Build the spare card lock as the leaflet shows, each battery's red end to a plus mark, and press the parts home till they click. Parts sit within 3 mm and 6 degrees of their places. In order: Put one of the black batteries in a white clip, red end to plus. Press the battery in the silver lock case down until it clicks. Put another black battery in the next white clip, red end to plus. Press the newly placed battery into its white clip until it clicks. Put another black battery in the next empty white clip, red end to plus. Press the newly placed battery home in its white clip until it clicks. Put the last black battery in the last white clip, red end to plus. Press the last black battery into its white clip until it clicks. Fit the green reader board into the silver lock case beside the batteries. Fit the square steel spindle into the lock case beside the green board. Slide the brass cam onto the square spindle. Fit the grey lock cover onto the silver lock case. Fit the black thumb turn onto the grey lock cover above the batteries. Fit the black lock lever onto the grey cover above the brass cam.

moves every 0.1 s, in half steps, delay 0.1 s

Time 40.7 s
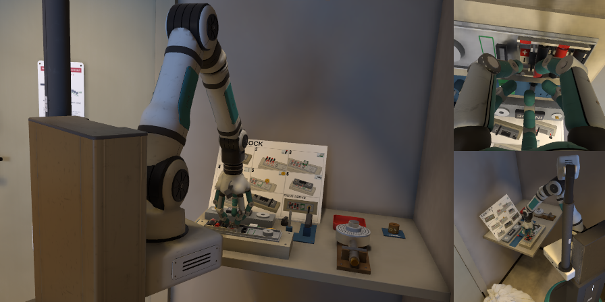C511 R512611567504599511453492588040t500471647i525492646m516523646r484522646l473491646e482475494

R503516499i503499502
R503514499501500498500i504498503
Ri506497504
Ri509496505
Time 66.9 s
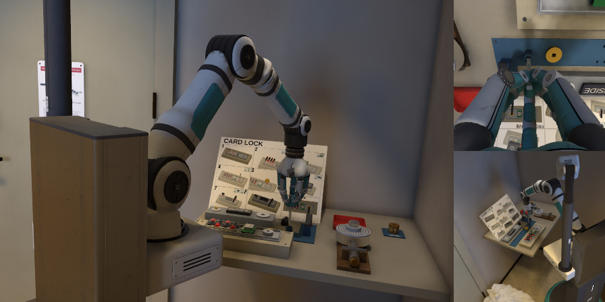C511 R558598579500600500462500592003t500491647i509497648m505508648r494509647l490497647e504490507

R453470434
R439486416500502500500
R435496411
R439498416
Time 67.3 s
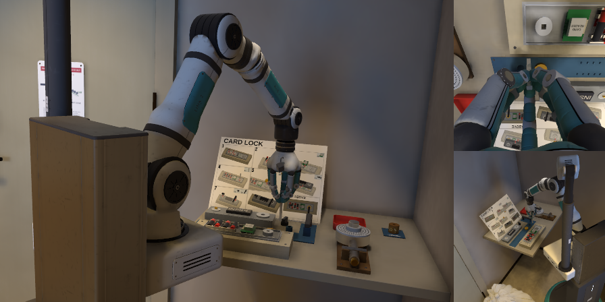C511 R547593565501600501463500593003t500491647i509497648m505508648r494509647l490497647e495480496

R455498439
R473498461
R489500482
hold
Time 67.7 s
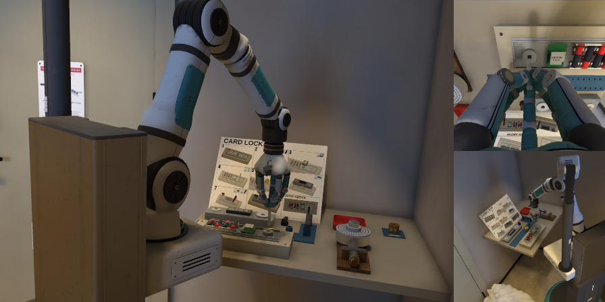C511 R539593553500600501463500593003t500491647i509497648m505508648r494509647l490497647e488474486

Rm485480483r514480484l521505486
hold
R499498497497502501500
R502502501495504503500
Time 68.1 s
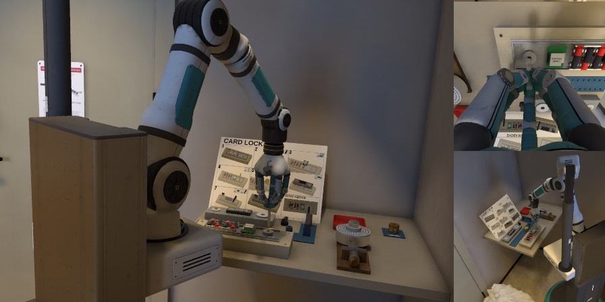C511 R539593553500600500463500593003t500491647i509497648m505508648r494508647l490497647e487473486

R503506505494506504500
R503510505494506504500
R501510503495504503500
R502508501
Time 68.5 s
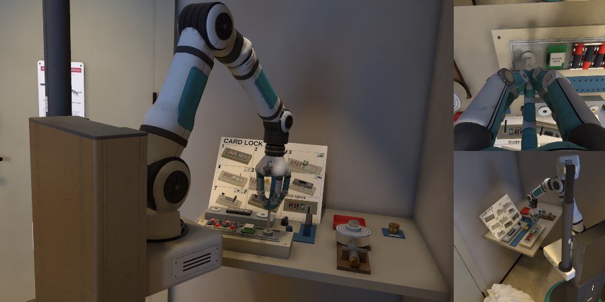C511 R539595554497600495466503594003t500491647i509497648m505508648r494508647l490497647e490475489

R501508498
R499510496
R499510496
Rt500518489m486480484r514479483
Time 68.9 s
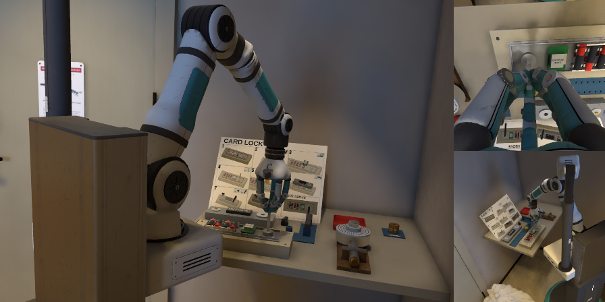C511 R539598555497600495467504594003t500491647i509497648m505508648r494508647l490497647e491476491

hold
hold
R501512496
R501526498l520504487
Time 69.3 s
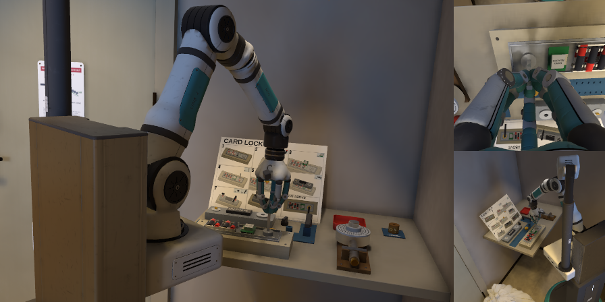C511 R539598555497600495467504594003t500491647i509497648m505508648r494508647l490497647e491476491

R499530497
R499524497
R499520497
R501514498
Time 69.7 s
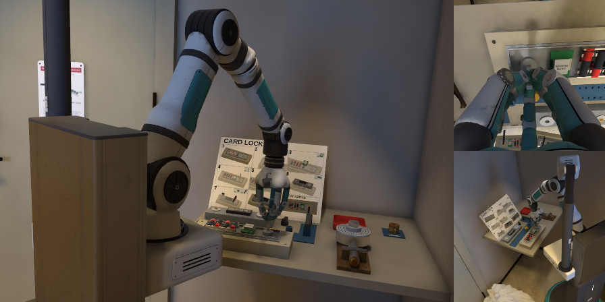C511 R539604554497600495467504594003t500490647i509497648m506508648r494508647l490497647e493478494

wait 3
Rt500510494i488504492m492490493r507489492l510502494
Rt500499500i499500500m500499500r500499500l501500500
R502496501i501500500m500501500r500501500l499500500
R500494500i499500500r500500499l500500499
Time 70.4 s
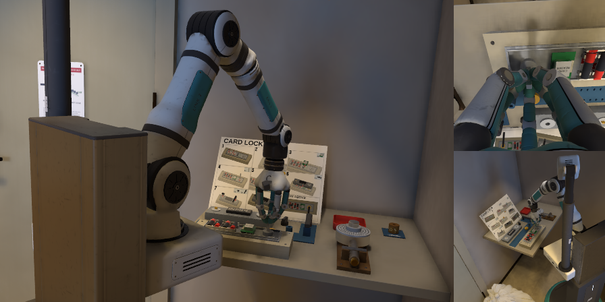C511 R539606554497600495467504594006t500488648i511495649m507508649r494508647l489496648e494478495

R501484498i499501499m500500499r500500499
R501472498502502501500t500501499i499501499m500500499r500501500l500500499
R501462503500514500500t500497499i503499499m502503499r497504500l497499500
R502460507499532497500t500494498i506498497m505506498r495506500l494498499
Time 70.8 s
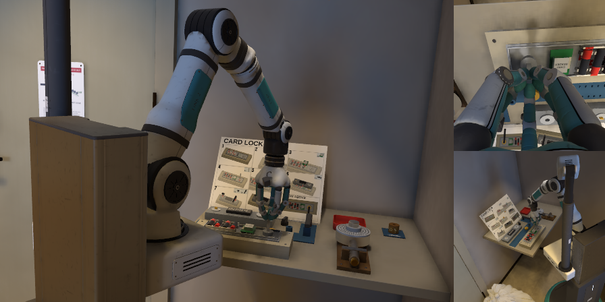C511 R539602555497600495469503595008t500487648i512496649m507510649r494510647l488496647e493478493

R503474516499562496500t500491499i509497498m505508499r494508500l492497500
R503490522499586496500t500490500i510497499m506509499r494509500l490497500
R504498525499598496500t500490500i510497500m506509500r493509500l489497500
R506500525499600496500t500490500i510497500m507509500r493509500l489496500
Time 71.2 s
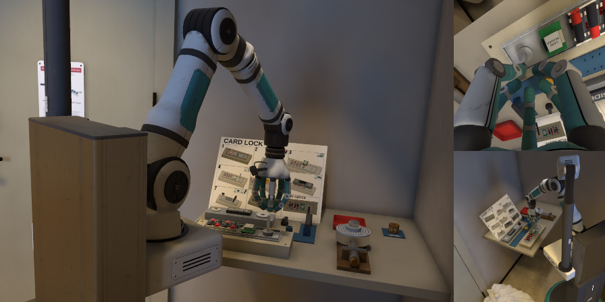C511 R540598559497600496519505598028t500477647i521493646m513518647r487518646l479493647e492477493

R506498525499602496500t500492500i509498500m506508500r494507500l491497500
R504498527499602496500m504505500
R504498527499602496500i503499500
R506498525501602496500
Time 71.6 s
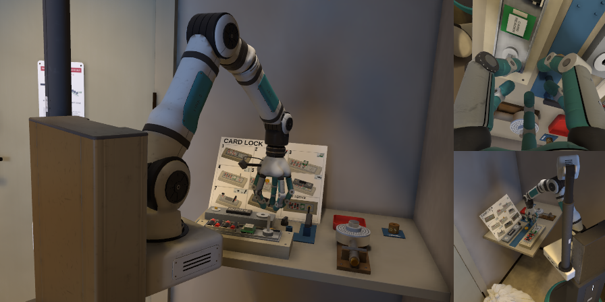C511 R541598566498600496581504558048t500468647i530490646m519526647r481526646l470490647e493479497

R506498525501600496500
R504498527501600496500
R504500527501602496500
R506500525501602498500
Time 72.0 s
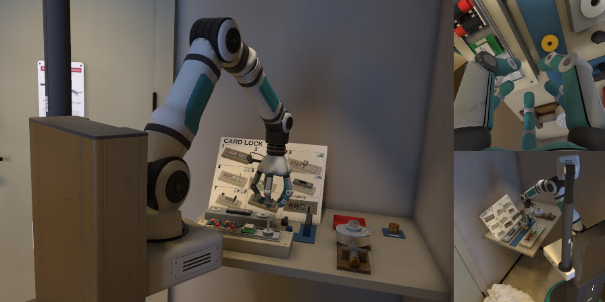C511 R542598572499600498599501486049t500468647i531490646m519526647r481526646l469490647e495481500

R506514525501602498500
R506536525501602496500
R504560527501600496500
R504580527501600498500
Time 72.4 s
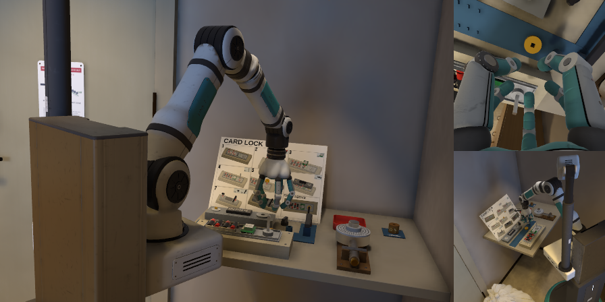C511 R544603578499600499562499421049t500468647i531490646m519526647r481526646l469490647e497485505

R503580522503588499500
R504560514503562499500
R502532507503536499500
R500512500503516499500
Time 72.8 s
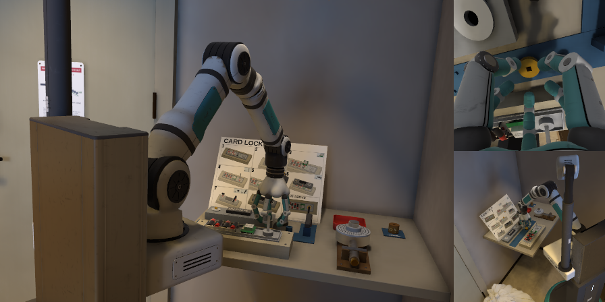C511 R545619583500600499510499401049t500468647i531490646m519526647r481526646l469490647e502493514

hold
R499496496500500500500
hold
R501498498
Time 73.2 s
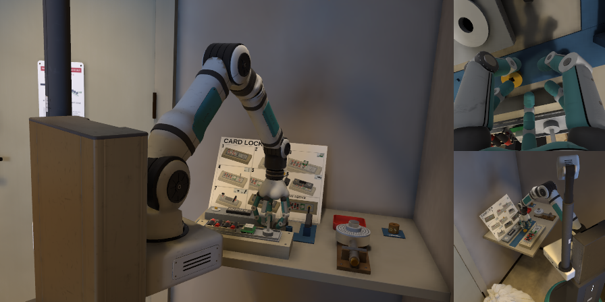C511 R544619583500600500506500400049t500468647i531490646m519526647r481526646l469490647e502494514

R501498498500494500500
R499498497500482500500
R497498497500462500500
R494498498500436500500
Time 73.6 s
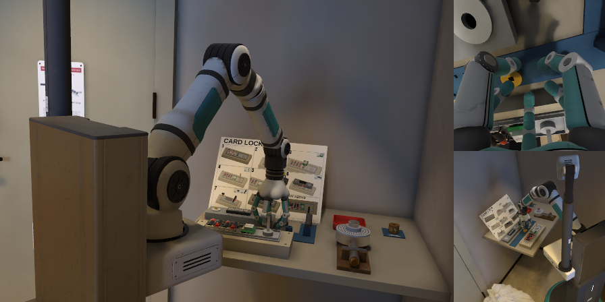C511 R544619583500600500516500401049t500468647i531490646m519526647r481526646l469490647e502494515

R492498497500418500500
R491498497502408501500
R490498499502404501500
R492498499500402500500
